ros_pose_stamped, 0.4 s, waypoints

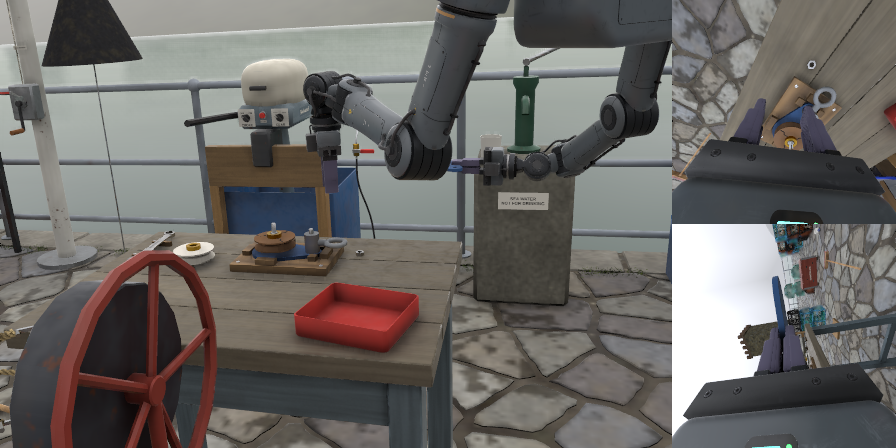R 566 -238 106, 80 60 0, 0 0 -100, 8. L 508 218 154, 0 -1 -100, -86 50 0, 50. Base. Camera -643 1015 507, 78 -55 -30, -59 -81 -6
right_pose: {position: {x: 0.5664, y: -0.2384, z: 0.1062}, orientation: {x: -0.632, y: 0.316, z: -0.316, w: 0.633}}
right_gripper: {position: 0.0079}
left_pose: {position: {x: 0.5084, y: 0.2176, z: 0.1542}, orientation: {x: 0.499, y: -0.867, z: 0.003, w: 0.001}}
left_gripper: {position: 0.0503}
base: {forward: 0.0000, left: 0.0000, turn_left: 0.000}

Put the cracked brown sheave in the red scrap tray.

right_pose: {position: {x: 0.5669, y: -0.2385, z: 0.1073}, orientation: {x: -0.631, y: 0.319, z: -0.315, w: 0.633}}
right_gripper: {position: 0.0000}
left_pose: {position: {x: 0.5299, y: 0.3097, z: 0.1360}, orientation: {x: 0.687, y: -0.727, z: 0.000, w: 0.001}}
base: {forward: -0.0001, left: 0.0001, turn_left: 0.000}
